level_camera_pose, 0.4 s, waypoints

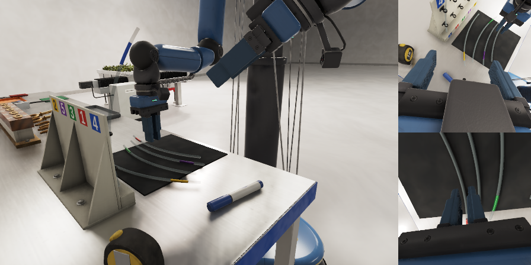R -141 239 659, 2 100 -3, -66 -1 -75, 15. L 44 39 414, -72 64 26, 34 0 94, 94. Base. Camera 1133, -1 33 94, 100 3 0
R465560415502600497434499425015 L511510353428564526534500594094 B500500500

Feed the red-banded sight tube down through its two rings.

R465563415500600500435500424015
